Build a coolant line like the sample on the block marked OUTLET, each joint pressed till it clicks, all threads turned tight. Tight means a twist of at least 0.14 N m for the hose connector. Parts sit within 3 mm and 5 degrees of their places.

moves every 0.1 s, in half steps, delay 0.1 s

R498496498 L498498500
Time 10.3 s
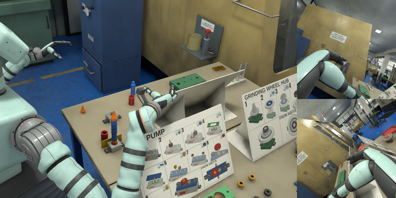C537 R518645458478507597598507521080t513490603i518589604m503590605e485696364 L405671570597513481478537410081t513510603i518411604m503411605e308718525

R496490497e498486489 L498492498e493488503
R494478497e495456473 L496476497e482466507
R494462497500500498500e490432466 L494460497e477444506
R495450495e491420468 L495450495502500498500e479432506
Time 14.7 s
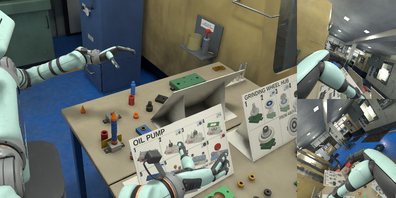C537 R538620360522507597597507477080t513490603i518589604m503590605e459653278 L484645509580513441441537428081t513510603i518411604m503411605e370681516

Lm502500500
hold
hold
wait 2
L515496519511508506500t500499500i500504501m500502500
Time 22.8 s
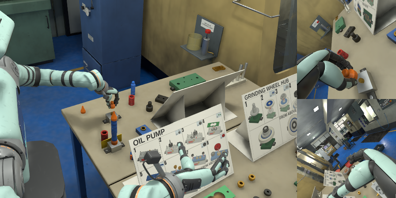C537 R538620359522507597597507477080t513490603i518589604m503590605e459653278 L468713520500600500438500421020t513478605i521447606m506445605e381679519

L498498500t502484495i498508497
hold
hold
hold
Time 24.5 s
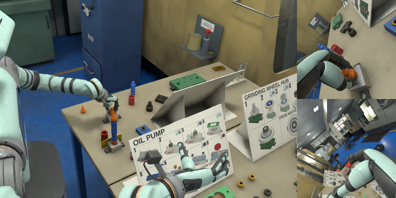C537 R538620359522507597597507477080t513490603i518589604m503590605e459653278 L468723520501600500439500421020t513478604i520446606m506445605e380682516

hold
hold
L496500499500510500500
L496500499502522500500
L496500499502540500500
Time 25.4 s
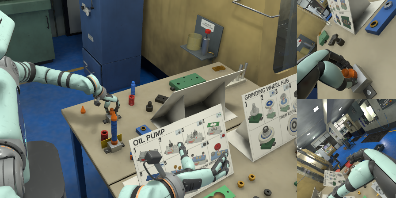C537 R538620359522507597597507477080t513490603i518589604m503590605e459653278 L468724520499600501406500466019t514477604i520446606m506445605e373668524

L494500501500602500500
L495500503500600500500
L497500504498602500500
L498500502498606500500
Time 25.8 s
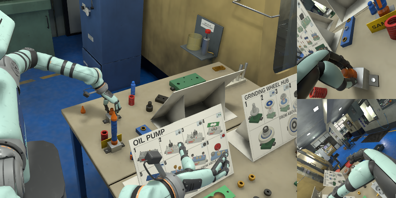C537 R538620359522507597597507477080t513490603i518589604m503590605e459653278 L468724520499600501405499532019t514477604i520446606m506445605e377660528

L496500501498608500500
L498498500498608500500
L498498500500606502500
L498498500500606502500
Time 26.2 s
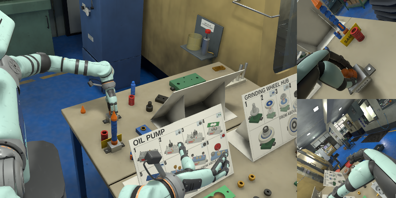C537 R538620360522507597597507477080t513490603i518589604m503590605e459653278 L468724520501600500466500594019t514477604i520446606m506445605e397665525

L498498500500606500500
L498498500502608500500
L496498499502608500500
L498498500502606500500
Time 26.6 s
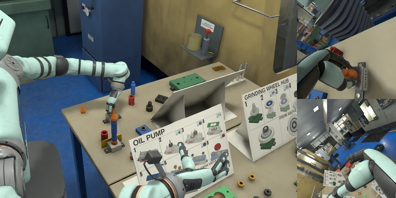C537 R538620359522507597597507477080t513490603i518589604m503590605e459653278 L468724520501600499545500590019t514477604i520446605m506445605e415664519

L498498500502604500500
L498498500502588502500e535486486
L498498500502566502500e523480494
L498498500500538500500
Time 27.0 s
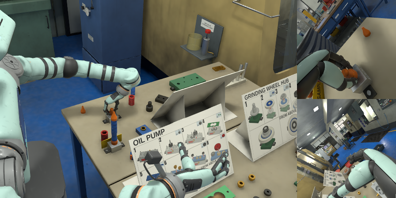C537 R538620359522507597597507477080t513490603i518589604m503590605e459653278 L468724520500600500592500540019t515478604i520447605m506446605e422661517

hold
Lt499485496
hold
Lt499488497i499507498m499506498
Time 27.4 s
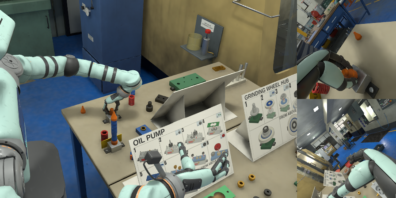C537 R538620359522507597597507477080t513490603i518589604m503590605e459653278 L468724520500600500595500530019t515478604i520447605m506446605e423661516

L498498500500496500500t499495499i500503499m500502499
L498498500500492500500t500501500i500499500m500499500
L498498500500482500500
L498498500500466500500t500502500i499498500m500498500
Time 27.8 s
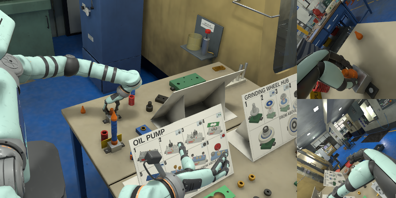C537 R538620359522507597597507477080t513490603i518589604m503590605e459653278 L468724520500600500594500534022t515479605i521445606m505445605e423660516

L498500500500438500500t500502500i500498500m500498500
L498498500500412500500t501504500i500496500m500496500
L498498502500400500500i500496500
L496498501500398498500t500502500i500496500
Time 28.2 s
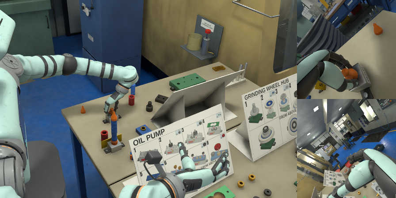C537 R538620359522507597597507477080t513490603i518589604m503590605e459653278 L468724520499600500556500583029t515483604i520442606m505441605e417660519

L496498501500398498500t499499500
L496496501498398498500t498499500
L496496501498396498500e410494529
L498498502498396498500
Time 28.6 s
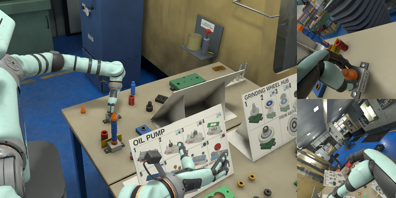C537 R538620360522507597597507477080t513490603i518589604m503590605e459653278 L468724520499600500481499598031t514482604i520439606m505440605e399660526

L498498502498398498500
L496498499500398498500
L496498499500400498500
L496496499500404498500
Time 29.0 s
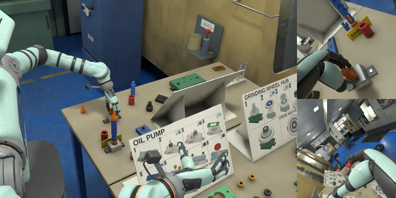C537 R538620360522507597597507477080t513490603i518589604m503590605e459653278 L468724520499600501417499556031t513482604i520439606m505440605e383655529

L498494498499436496500
L499496496499476496500
hold
hold
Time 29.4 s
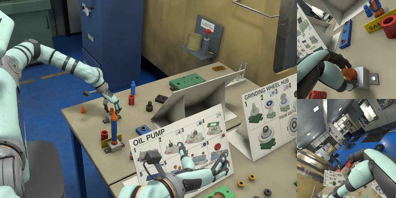C537 R538620359522507597597507477080t513490603i518589604m503590605e459653278 L468724520500600500405500530031t513482604i520439606m506440605e379651530

Lt499498500i500503500m500502500
L496496497500502500500t499495500i500506500m500505500
L498496498500506500500i500506500m500505500
L498496500500512500500t500495500i500506500m500505500
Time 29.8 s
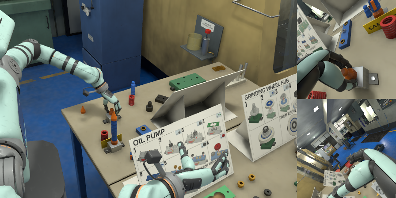C537 R538620360522507597597507477080t513490603i518589604m503590605e459653278 L468724520500600500405500532024t512479605i521443606m505443606e379652530

L498498500500528500500t500495500i499505500m500500499
L498498500502548500500t500495499i499504499m500503499
L498498500500568500500t501490497i499506498m500506498
L498498500500584500500t501485495i499508497m500508497
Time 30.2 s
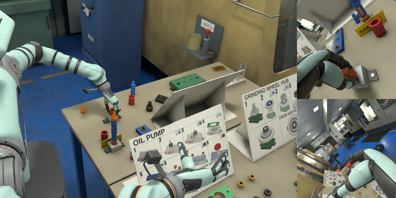C537 R538620359522507597597507477080t513490603i518589604m503590605e459653278 L468724520500600501417500556021t513478605i520445606m505443605e381654530

L500496500500592500500t501486496
L500496500500594500500t500485496i499509498m499509497
L498496500500594500500e586504485
L498496498502594502500
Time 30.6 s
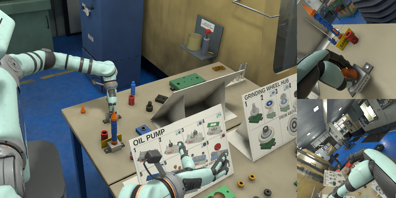C537 R538620360522507597597507477080t513490603i518589604m503590605e459653278 L468724520501600499482501598019t513477604i521446606m505445605e399660526

L500496498502594502500
L500496500502594500500
L498496500502594500500
L498496498504594501500
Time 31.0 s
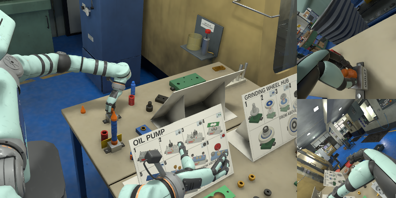C537 R538620360522507597597507477080t513490603i518589604m503590605e459653278 L468724520501600499551501586019t513478605i521447606m505445605e415660521

L498496498504594501500
L498496498502594500500
L498496498502592500500t499484495i498507497m500506497
L498496498504590501500e515486497
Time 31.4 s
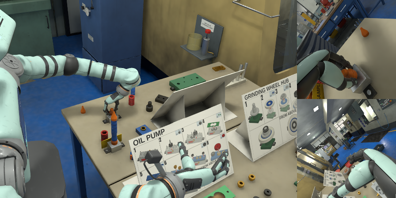C537 R538620360522507597597507477080t513490603i518589604m503590605e459653278 L468724520500600499592500540019t514478605i521447606m505446605e421660517

L498496498504578501500
L498496498502558500500e502492502
L498494498500532500500
Lt497485495m500506498
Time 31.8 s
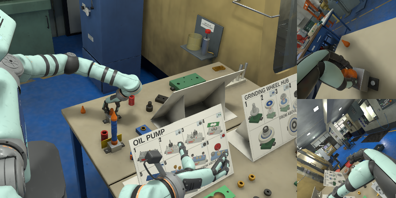C537 R538620360522507597597507477080t513490603i518589604m503590605e459653278 L468724520500600499599500488019t514477605i520446605m505445605e423658518

hold
L496496497502500498500
hold
hold
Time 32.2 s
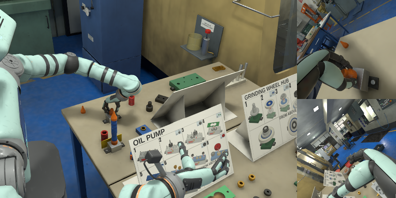C537 R538620360522507597597507477080t513490603i518589604m503590605e459653278 L468724520500600499599500487020t513478604i520446605m505445605e422658518

L496496497500500500500
hold
hold
hold
L496496497502494498500t498487496i499506498
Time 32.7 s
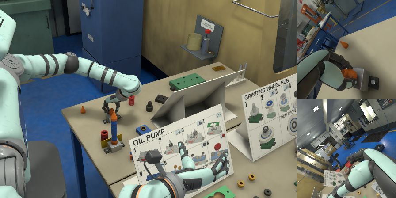C537 R538620360522507597597507477080t513490603i518589604m503590605e459653278 L468724520499600499599500487020t513478604i520447605m505445605e423658518

L497496495502488498500t499494499i500502500m500502500
L499496496502478500500t500501500i500499500m500499500
L498496498502464500500
L496496497502436498500t500502500i500498500m500498500
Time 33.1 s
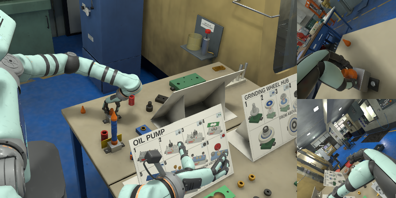C537 R538620360522507597597507477080t513490603i518589604m503590605e459653278 L468724520500600499600500504023t513479605i521445605m505444606e424657517

L498496498502410498500t500502500i500498500m500498500
L498498500500400500500t500503500i500497500m500496500
L498498502500400500500
L497498504500400500500
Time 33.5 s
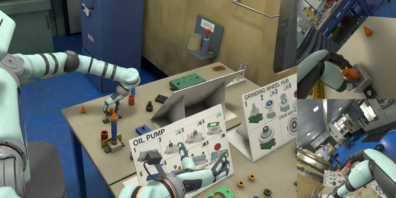C537 R538620359522507597597507477080t513490603i518589604m503590605e459653278 L468724520500600500573500568029t512482605i521442605m505440605e421656519

L496498501500398500500t501500500i500498500
L496498501500398500500t500499500
L496496501500398498500i499498500
L496496501500398498500
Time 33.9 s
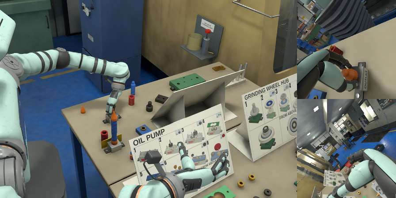C537 R538620360522507597597507477080t513490603i518589604m503590605e459653278 L468724520499600500514500599030t513482605i521440605m505440605e411657524

L498498502498398498500e414482525
L498498502498398498500
L496498501500398498500
L496498499500398498500
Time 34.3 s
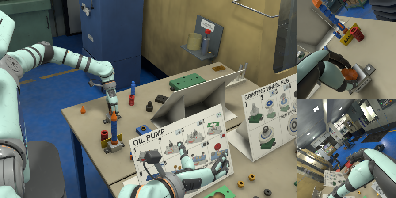C537 R538620360522507597597507477080t513490603i518589604m503590605e459653278 L468724520499600501433499574030t513482605i520439605m505440605e389651530

L496498497500406498500
L498496498499442496500
L499494496
hold
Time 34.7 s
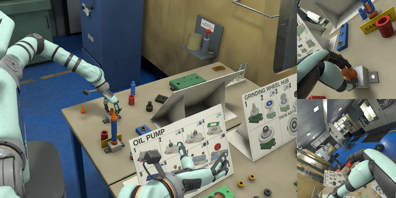C537 R538620359522507597597507477080t513490603i518589604m503590605e459653278 L468724520500600500407500537030t513482605i520439605m505440605e384645531

hold
Lt500497500i500503500m500503500
L498498500502502500500t500495500i500505500m500505500
L498498500502506500500t500495500i500505500m500505500
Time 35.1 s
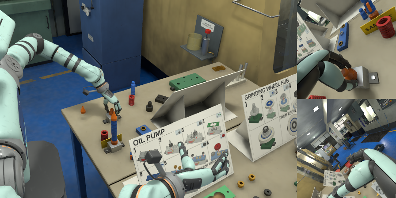C537 R538620360522507597597507477080t513490603i518589604m503590605e459653278 L468724520500600500407500538028t513481605i520441605m505441605e383645531

L498496500500510500500t500495500i500506500m500505500
L498498500500528500500t500499500i500501500m500501500
L498498500500550500500t500493498i500504498m500503498
L498498500500574500500t501488496i499506497m500505497e536528494
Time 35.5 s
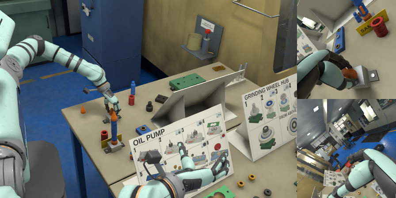C537 R538620359522507597597507477080t513490603i518589604m503590605e459653278 L468724520500600501418500558022t513478605i520443606m505444606e385649531

L498498500500592500500t501485496i499508498m500507497
L498496500500602500500t501486496
L498496498500604500500
L498496498502604500500i499508498
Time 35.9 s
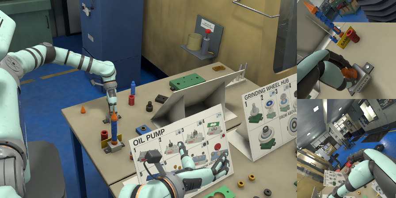C537 R538620360522507597597507477080t513490603i518589604m503590605e459653278 L468724520501600499479501598020t513477604i520444605m505445605e399655528

L498496498502604500500
L498496498502604502500
L498496498504604503500e577496465
L498496500504604501500
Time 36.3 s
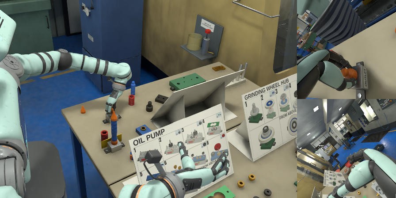C537 R538620360522507597597507477080t513490603i518589604m503590605e459653278 L468724520501600499546501589020t513477604i520445605m505445605e413658523

L496496499504602501500
L496496499504602501500
L496496499502604500500
L498496500502604500500
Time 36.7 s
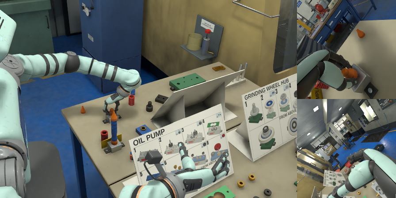C537 R538620360522507597597507477080t513490603i518589604m503590605e459653278 L468724520500600499596500530020t513478604i520445605m505445605e423657518

L498496500502604498500e493500503
L496496499502604498500
L498496500502600500500
L498496502502582500500
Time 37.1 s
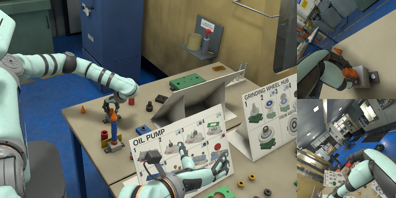C537 R538620359522507597597507477080t513490603i518589604m503590605e459653278 L468724520499600499583500444020t514477604i520444605m505445605e419660519

L498496500502560498500
L498496500500532498500
hold
hold
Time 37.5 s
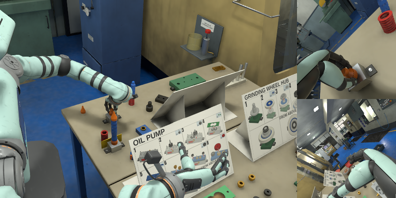C537 R538620360522507597597507477080t513490603i518589604m503590605e459653278 L468724520499600499565500424020t514477604i520444605m505445605e414663520

hold
hold
L498496502500496500500t500493498i500504499m500503499
L498496502500492500500t501500500i500501500m500501500
L498496500500480498500t500501500i500499500m500499500
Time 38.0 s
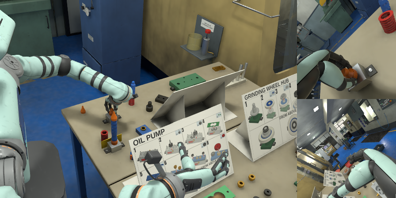C537 R538620359522507597597507477080t513490603i518589604m503590605e459653278 L468724520499600499567500426021t513478604i520444605m505445605e415662520

L498496500500464498500t500501500i500498500m500498500
L498498500500438500500t500502500i500497500m500498500
L498498500500412500500t501502500i500497500m500497500
L498496502500402500500t501502500i500497500m500497500
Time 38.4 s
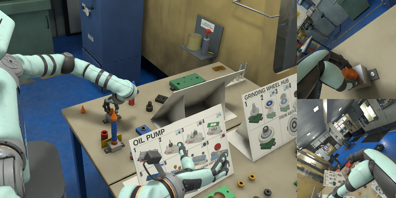C537 R538620359522507597597507477080t513490603i518589604m503590605e459653278 L468724520500600500593500463026t513481605i520441606m505443605e421658518

L498496502500400500500
L498498502500400500500t500501500m500498500
L496498499498402500500
L496496499498402500500t499500500
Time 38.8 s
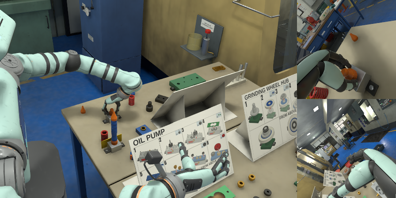C537 R538620359522507597597507477080t513490603i518589604m503590605e459653278 L468725520500600500596500529030t514482604i520439605m505440605e424655517

L498496502500400500500
L498498502500400498500
L496498501498402498500
L496498501498402498500
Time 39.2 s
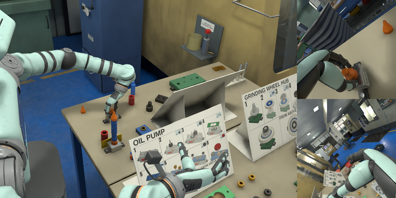C537 R538620359522507597597507477080t513490603i518589604m503590605e459653278 L468724520500600501548500587030t513482604i520439605m505440605e419655521

L496498501500400500500
L496498499500400500500
L496496499498402498500e416480526
L496496499501402496500
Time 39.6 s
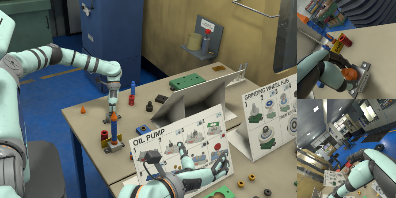C537 R538620360522507597597507477080t513490603i518589604m503590605e459653278 L468724520499600500465499594030t513482604i520439605m505440605e398652529

L496498499501402496500
L496498499500402498500e445456513
L496498499500408498500
L497496495501444496500
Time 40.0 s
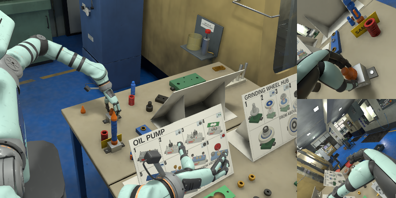C537 R538620360522507597597507477080t513490603i518589604m503590605e459653278 L468725521498600500411498545030t513482604i520439605m505440605e386643532

L499494494501482496500
hold
hold
L496498497t500497500i500503500m500503500
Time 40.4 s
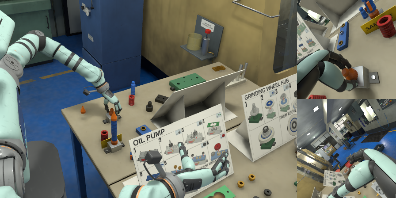C537 R538620360522507597597507477080t513490603i518589604m503590605e459653278 L468724520500600501407500537030t513482604i520439605m505440605e386641532

Lt500495500i500506500m500505500
L496498497498500500500t500495500
Lt500495500i500506500m500505500
Lt500499500i500501500m500501500
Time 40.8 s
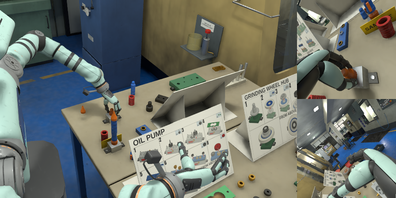C537 R538620360522507597597507477080t513490603i518589604m503590605e459653278 L468724520500600500407500537023t513478605i520444606m505443606e386641532

L498498500500502500500t501494499i499503499m500503499
Lt501488497i499505498m500505498
Lt501484495i499508497m500507497
Li499507498
L498498500i499508498m500508497
hold
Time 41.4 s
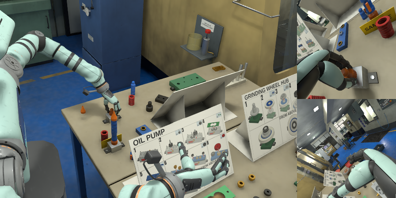C537 R538620360522507597597507477080t513490603i518589604m503590605e459653278 L468724520500600500408500538020t513477604i520445605m505444605e386642532

hold
Lt500493498i499504499m500504499
Lt500499500i500499500m499500500
Lt500501500m500499500
Lt500501500i500498500m500498500
Lt500502500i500498500m500498500
Lt500502500i500497500m500497500
Lt500503500i500497500
Lt500502500
hold
Li500499500
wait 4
Lt500495500i500505500m501505500
L498496500500502498500
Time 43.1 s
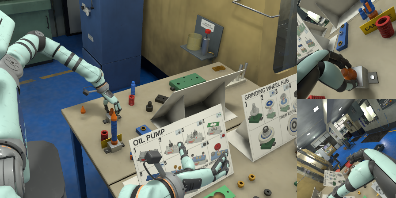C537 R538620360522507597597507477080t513490603i518589604m503590605e459653278 L468725520500600500408500538029t513481604i520440605m505440605e386642532

L498496500500506498500i500505500m500505500
L500496500500510500500t500501500i500506500m500501500
L500498502502528500500t500498499i499502499m500502499
L498498502502550500500t500491498i499503499m500504498
